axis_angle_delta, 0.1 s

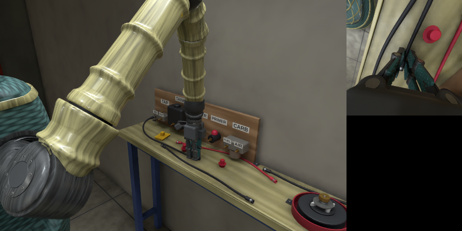R 700 -201 18, 0 0 -100, 100 -5 0, 12. Camera -135 -634 565, 79 50 -36, 53 -85 -2

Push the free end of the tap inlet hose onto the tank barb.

position: 0.0 0.2 0.6; rotation: 0.87 0.12 0.48 0.1; gripper: 0.0
